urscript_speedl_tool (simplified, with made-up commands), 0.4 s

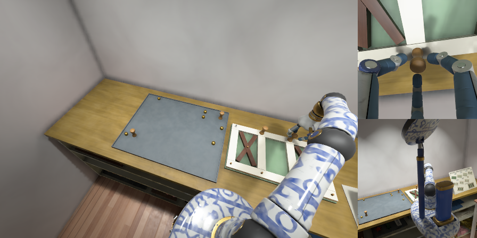R 633 687 448, -1 100 0, -55 0 84, 39, tips 0 -28 147, 24 13 147, -24 14 146. Base. Camera 772, 0 78 63, 100 0 0

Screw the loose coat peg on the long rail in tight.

speedl(in_tool([0.002, -0.001, 0.002, 0.00, 0.01, -1.98]), a=5)
rq_move(222)
set_thumb([0.000, 0.031, 0.000])
set_index([-0.026, -0.013, 0.000])
set_middle([0.026, -0.016, 0.000])
set_base([0.000, 0.000, 0.000])
